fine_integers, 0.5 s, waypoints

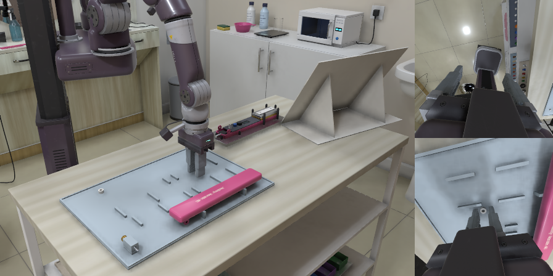R 217 -521 24, 0 1 -100, 39 -92 -1, 23. L 333 107 236, 0 0 -100, 0 -100 0, 94. Base. Camera -70 -1414 572, 30 85 -43, 94 -34 0
21749,-52083,2365,-30718,-6205,-31,2281,33307,10704,23562,-31404,4,26,9400,0,0,0

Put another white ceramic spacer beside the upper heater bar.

21802,-52012,1951,-30781,-6218,10,0,33299,10732,23557,-31404,1,16,9400,3,-1,1
